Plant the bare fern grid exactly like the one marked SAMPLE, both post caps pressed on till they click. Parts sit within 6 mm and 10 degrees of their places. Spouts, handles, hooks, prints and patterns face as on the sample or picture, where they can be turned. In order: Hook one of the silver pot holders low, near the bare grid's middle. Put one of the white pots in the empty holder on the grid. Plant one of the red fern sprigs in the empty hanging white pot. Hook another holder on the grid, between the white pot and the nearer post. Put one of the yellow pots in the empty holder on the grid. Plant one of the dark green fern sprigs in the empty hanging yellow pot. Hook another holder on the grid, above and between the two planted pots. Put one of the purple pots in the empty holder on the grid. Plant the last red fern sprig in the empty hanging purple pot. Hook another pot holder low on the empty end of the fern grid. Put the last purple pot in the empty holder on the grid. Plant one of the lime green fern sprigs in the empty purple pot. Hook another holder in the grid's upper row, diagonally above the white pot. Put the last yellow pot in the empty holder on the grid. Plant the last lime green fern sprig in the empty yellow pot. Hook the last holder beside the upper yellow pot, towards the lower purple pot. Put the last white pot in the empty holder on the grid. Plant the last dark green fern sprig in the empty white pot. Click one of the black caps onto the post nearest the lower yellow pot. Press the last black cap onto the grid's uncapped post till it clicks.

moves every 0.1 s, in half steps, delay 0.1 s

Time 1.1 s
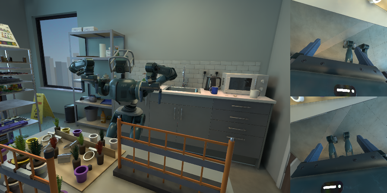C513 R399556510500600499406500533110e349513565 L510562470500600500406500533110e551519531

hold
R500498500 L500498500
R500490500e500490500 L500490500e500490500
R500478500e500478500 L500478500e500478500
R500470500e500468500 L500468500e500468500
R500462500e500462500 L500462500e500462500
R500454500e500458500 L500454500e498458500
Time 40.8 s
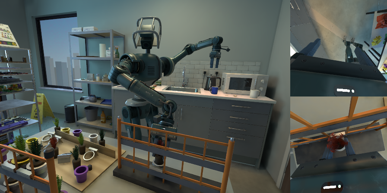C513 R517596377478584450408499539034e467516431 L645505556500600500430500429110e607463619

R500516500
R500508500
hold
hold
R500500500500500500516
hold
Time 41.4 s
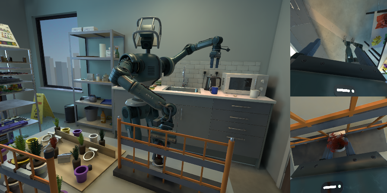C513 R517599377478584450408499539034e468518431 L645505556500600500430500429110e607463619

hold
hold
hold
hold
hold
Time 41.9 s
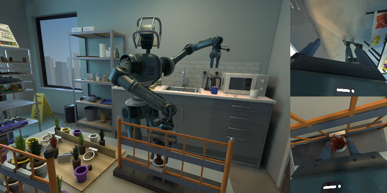C513 R517599377478584450408499539050e468518431 L645505556500600500430500429110e607463619

hold
R503496505
R513486532e500486500
R523474559500498500500e498482498
R512470567504492501500e479480498
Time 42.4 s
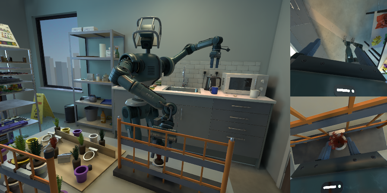C513 R518598380478584450408499539050e468517431 L645505556500600500430500429110e607463619

R487474562511482502500e453476498
R452472551519466502500
R422472545523450503500
R406474539523442501500
R399478534522440499500
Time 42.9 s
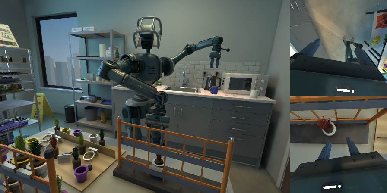C513 R508589397491590457401494508050e441509435 L645505556500600500430500429110e607463619

R398478530520440496500
R399478526515440495500
R405480524511442494500
R416482520507448492500
R435488514505460495500
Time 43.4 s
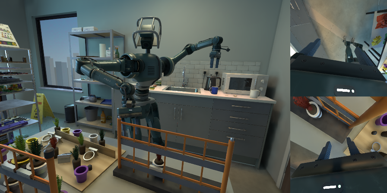C513 R481583405515595472411501454050e409507458 L645505556500600500430500429110e607463619

R457492509503472497500
R478496505502486500500
R494498501500496500500
hold
hold
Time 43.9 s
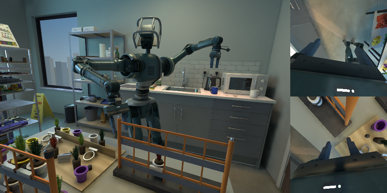C513 R473582407522595476421503439050e405507464 L645505556500600500430500429110e607463619

B498499500
B494494500
B487488500
R496502499 B480481500
B473476500
B469472500
